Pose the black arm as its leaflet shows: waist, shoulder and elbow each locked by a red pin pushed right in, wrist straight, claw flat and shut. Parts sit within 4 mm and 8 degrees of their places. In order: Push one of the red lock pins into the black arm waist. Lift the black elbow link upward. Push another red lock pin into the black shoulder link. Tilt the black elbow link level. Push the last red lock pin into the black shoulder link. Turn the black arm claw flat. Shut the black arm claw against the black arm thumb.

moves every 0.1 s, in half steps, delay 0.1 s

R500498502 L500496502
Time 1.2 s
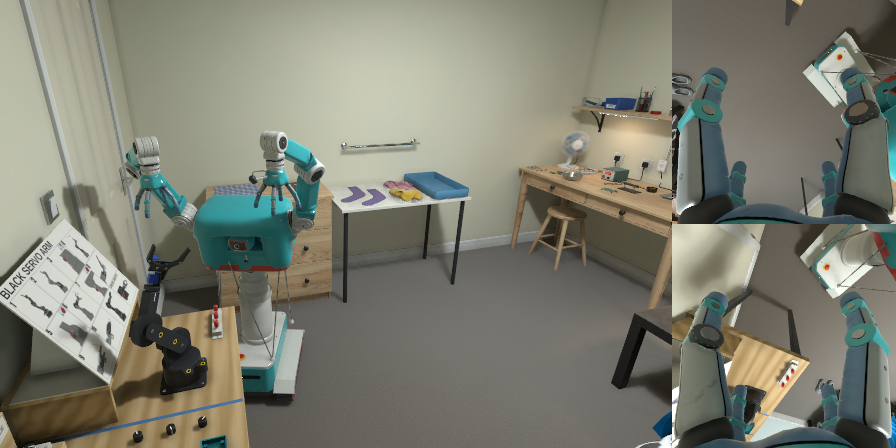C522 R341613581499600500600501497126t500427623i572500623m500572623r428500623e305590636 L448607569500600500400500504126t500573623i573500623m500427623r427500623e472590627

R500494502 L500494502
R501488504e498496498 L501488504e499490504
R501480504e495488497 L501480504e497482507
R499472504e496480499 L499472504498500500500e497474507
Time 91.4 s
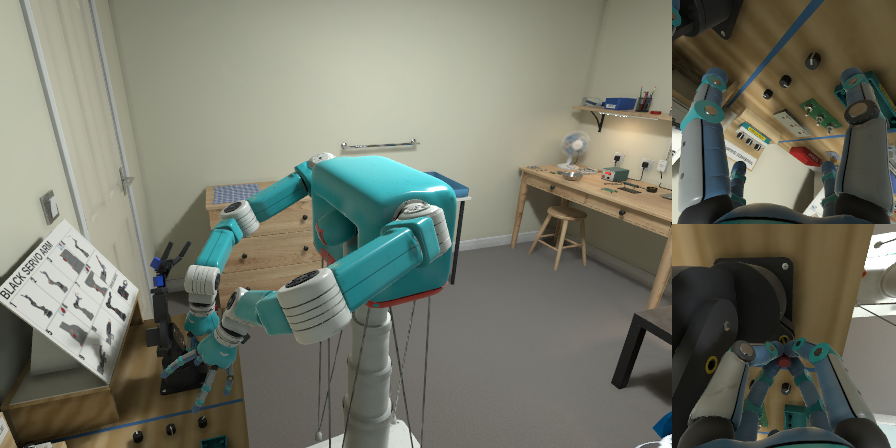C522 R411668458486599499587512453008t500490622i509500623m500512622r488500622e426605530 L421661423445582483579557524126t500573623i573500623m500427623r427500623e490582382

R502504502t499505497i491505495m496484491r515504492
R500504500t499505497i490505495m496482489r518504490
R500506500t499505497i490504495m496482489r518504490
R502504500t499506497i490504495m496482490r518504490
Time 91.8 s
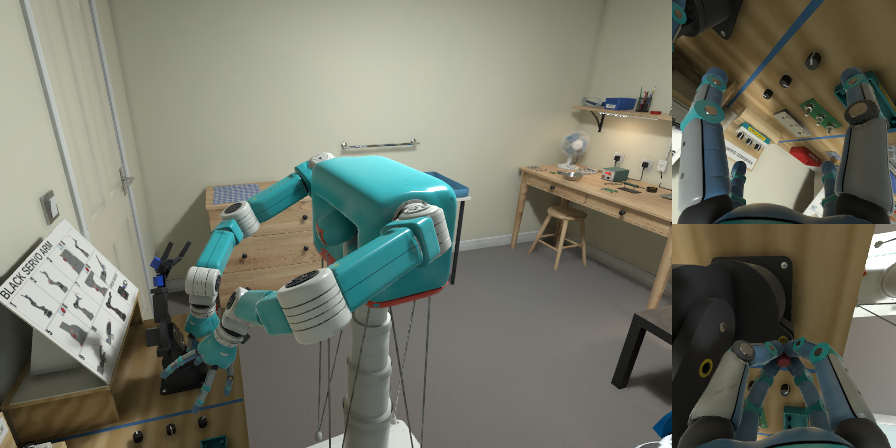C522 R411670458486599499587511453009t500490623i510500623m500512622r487500623e426606530 L421661423445582483579557524126t500573623i573500623m500427623r427500623e490582382

R502504500t499506497i490504495m496484491r517504491
R502506502t499506496i489504494m496483490r517504490
R500506502502500498500t499506497i489504494m496483490r517504490
R500506502t499508496i487504493m496481489r519504489
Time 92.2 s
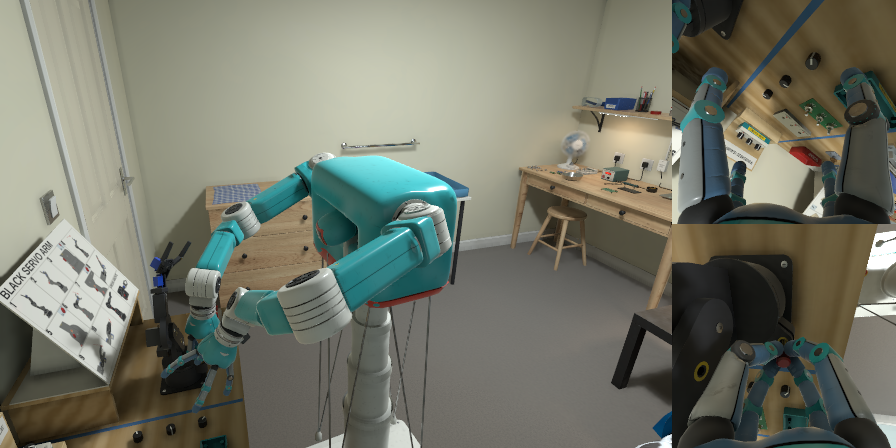C522 R411670458486599499587512453009t500490622i509500623m500512622r488500623e427606530 L421661423445582483579557524126t500573623i573500623m500427623r427500623e490582382

R502506502t499509495i485504492m496480488r519504489
R502506502t499510495i484504491m496480488r519504489
Rt499509495i485504491m496481489r519504489
Rt499509495i485505491m495481489r519504489
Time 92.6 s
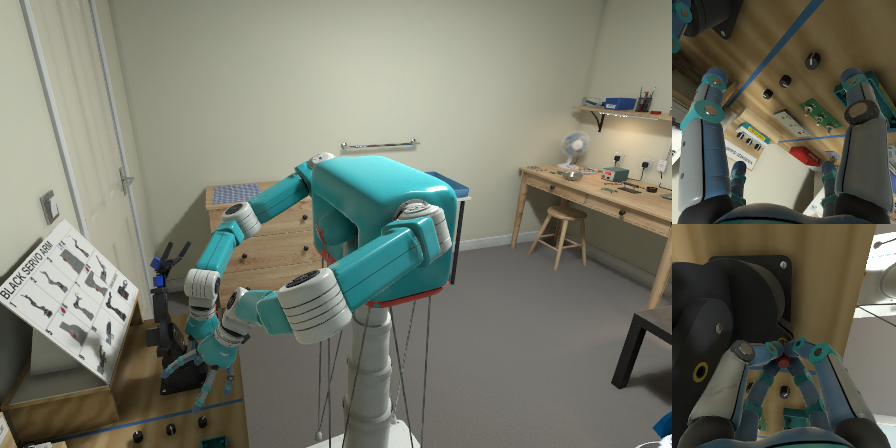C522 R411671458487599499587511453008t500490622i509500623m500512622r488500623e427606529 L421661423445582483579557524126t500573623i573500623m500427623r427500623e490582382

R502504502t499509495i485505491m495481489r519504489
R500498500t499509495i485505492m495481489r520505489
Rt499509495i485505492m495481489r520505489
Rt499509495i485505491m495481488r520505488
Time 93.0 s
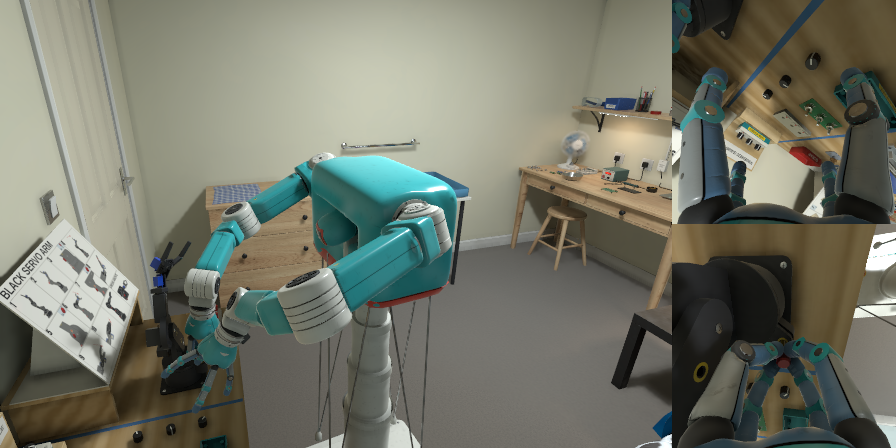C522 R411670458487599500587511453008t500490622i509500623m500512622r487500623e427606529 L421661423445582483579557524126t500573623i573500623m500427623r427500623e490582382

Rt499509495i485505491m495481488r520505488
Rt499509495i485505491m495481488r520505488
Rt499509495i485505492m495481489r520505488
R499500504498500502500t499509495i485505492m495481489r520505488
R497502506t499509495i485505492m495481489r520505488
